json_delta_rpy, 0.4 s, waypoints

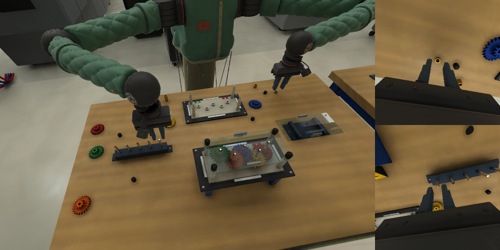R 776 -365 102, 0 0 -100, -4 -100 0, 21. L 575 221 39, 0 0 -100, -4 -100 0, 28. Camera 1126 -302 587, -61 8 -79, 19 98 -5

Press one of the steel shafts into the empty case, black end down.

{"right": {"position": {"x": -0.4, "y": -0.4, "z": -9.7}}, "left": {"position": {"x": -0.4, "y": -0.1, "z": 1.6}}}
